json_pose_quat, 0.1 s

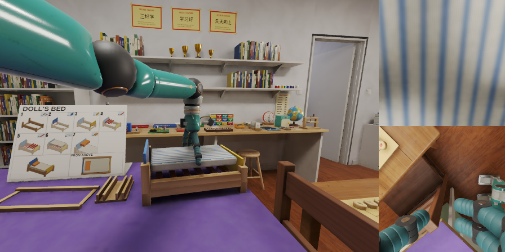R 375 -292 1069, 8 0 -100, -100 0 -8, 25, tips 0 -22 145, 12 21 146, -12 21 147. L 645 355 891, 0 0 -100, -69 -73 0, 126, tips 0 89 137, 12 -87 138, -12 -88 138. Base. Head 34 9. Camera 184 52 1078, 82 56 -15, 56 -83 0
{"right": {"position": [0.375, -0.292, 1.069], "rotation": [0.031, -0.707, 0.706, -0.029], "gripper": 0.025, "thumb": [0.000, -0.022, 0.145], "index": [0.012, 0.021, 0.146], "middle": [-0.012, 0.021, 0.147]}, "left": {"position": [0.645, 0.355, 0.891], "rotation": [0.001, -0.930, 0.369, 0.001], "gripper": 0.126, "thumb": [0.000, 0.089, 0.137], "index": [0.012, -0.087, 0.138], "middle": [-0.012, -0.088, 0.138]}, "base": [0.000, 0.000, 0.000], "head": [0.598, 0.149]}

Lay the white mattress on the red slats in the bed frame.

{"right": {"index": [0.012, 0.020, 0.146]}, "left": {"position": [0.645, 0.355, 0.886], "thumb": [0.000, 0.066, 0.147], "index": [0.012, -0.068, 0.146], "middle": [-0.012, -0.071, 0.145]}}
